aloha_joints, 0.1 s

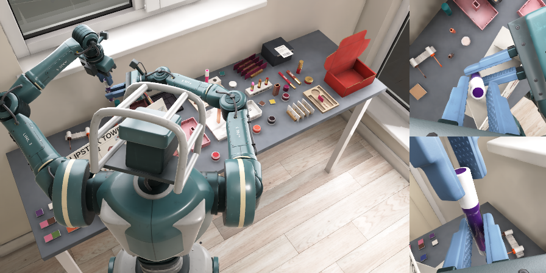R joints 89 2 -101 59 -9 39 -85, 520 212 335, -10 95 -29, 99 11 0, 15. L joints 105 44 -84 88 -81 97 -164, 520 213 401, 14 -10 -99, -51 -86 2, 23. Torso joints 478. Base. Camera -455 -97 1366, 60 -3 -80, -1 -100 2
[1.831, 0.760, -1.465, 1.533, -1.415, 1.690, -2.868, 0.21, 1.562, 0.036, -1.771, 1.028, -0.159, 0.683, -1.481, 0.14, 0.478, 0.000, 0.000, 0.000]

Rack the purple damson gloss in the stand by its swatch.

[1.831, 0.760, -1.465, 1.532, -1.414, 1.691, -2.868, 0.00, 1.562, 0.036, -1.771, 1.029, -0.159, 0.683, -1.481, 0.00, 0.478, 0.000, 0.000, 0.000]
